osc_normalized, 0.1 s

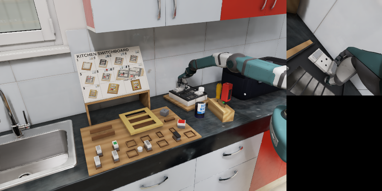R 676 -510 76, -4 -9 -99, 84 -54 1, 36, tips 15 11 124, 15 81 125, 6 44 74. Base. Camera 300 819 652, 44 -79 -42, -89 -46 -6

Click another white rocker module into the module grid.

[0.000, 0.000, 0.052, 0.000, 0.000, 0.000, 0.13, 0.000, 0.000, 0.000, 0.000, 0.000, 0.000, 0.000, 0.000, 0.000, 0.000, 0.000, 0.000]
